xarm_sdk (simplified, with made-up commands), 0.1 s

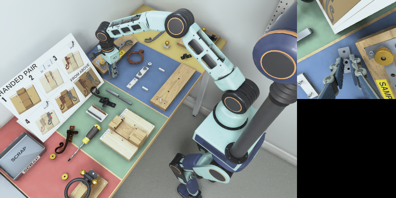R 643 132 24, 0 0 -100, 99 -10 0, 15. Base. Camera -68 633 1045, 37 -41 -83, -74 -67 -1
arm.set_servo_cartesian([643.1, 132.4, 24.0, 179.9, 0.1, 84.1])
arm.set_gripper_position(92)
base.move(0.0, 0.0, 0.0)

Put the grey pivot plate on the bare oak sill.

arm.set_servo_cartesian([643.1, 132.4, 30.0, 179.9, 0.1, 84.1])
arm.set_gripper_position(48)
base.move(0.0, 0.1, 0.0)
